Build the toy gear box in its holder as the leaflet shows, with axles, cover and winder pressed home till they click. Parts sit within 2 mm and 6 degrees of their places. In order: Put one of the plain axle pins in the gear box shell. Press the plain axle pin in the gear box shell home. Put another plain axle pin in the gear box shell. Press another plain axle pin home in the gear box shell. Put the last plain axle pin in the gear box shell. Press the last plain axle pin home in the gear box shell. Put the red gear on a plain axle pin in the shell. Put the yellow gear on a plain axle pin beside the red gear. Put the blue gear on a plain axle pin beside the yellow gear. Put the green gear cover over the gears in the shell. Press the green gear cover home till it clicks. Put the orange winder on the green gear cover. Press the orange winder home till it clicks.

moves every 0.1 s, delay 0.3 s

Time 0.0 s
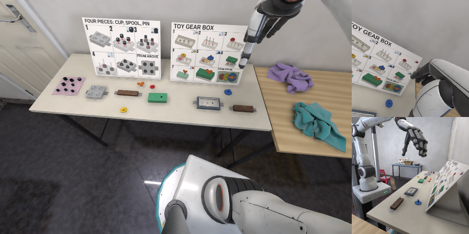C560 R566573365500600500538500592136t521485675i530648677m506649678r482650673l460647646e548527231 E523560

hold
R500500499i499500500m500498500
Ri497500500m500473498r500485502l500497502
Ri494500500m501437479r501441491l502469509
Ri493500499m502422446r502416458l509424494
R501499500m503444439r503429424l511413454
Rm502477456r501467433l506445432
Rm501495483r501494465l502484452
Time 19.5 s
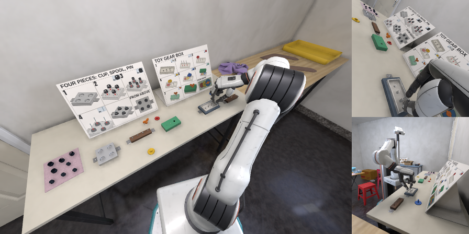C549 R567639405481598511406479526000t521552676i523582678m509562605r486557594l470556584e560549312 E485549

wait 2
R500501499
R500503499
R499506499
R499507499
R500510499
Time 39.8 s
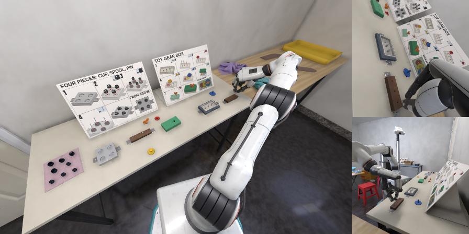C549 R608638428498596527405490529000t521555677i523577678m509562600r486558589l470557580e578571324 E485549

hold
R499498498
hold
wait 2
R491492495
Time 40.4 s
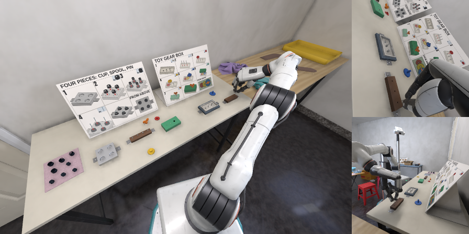C549 R607638427498596528405490529000t521555677i523577678m509562600r486558589l470557580e578571324 E485549

R481486490
R470486484500499500500
R462493479500499500500
R456497476500499500500
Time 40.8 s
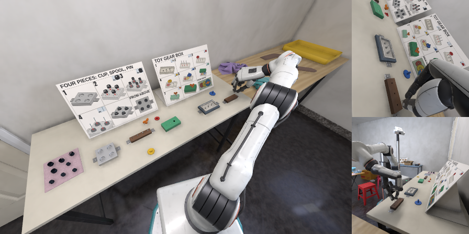C549 R603635425498596528405490528000t521555677i523577678m509562600r486558589l470557580e575565322 E485549

R454497475
R454498475
R453498474499499501500
R455499475499498501500
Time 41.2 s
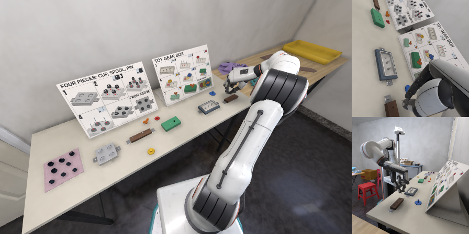C549 R583633415499596528404491528000t521555677i523577678m509562600r486558589l470557580e563549311 E485549

R459499478
R463500480
R468501482
R473504485
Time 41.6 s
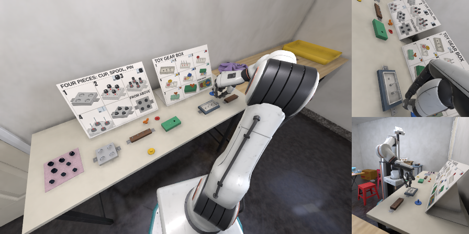C549 R566633406498596528404491526000t521555677i523577678m509562600r486558589l470557580e552539300 E485549

R479507488500499501500
R487509493
R493510496
R498507498t499502499
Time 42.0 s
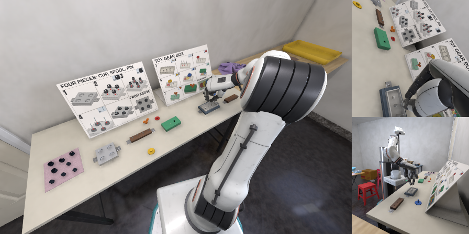C549 R554635400498596528404490526000t521555677i523577678m509562600r486558589l470557580e546536294 E485549

hold
R500499499
hold
hold
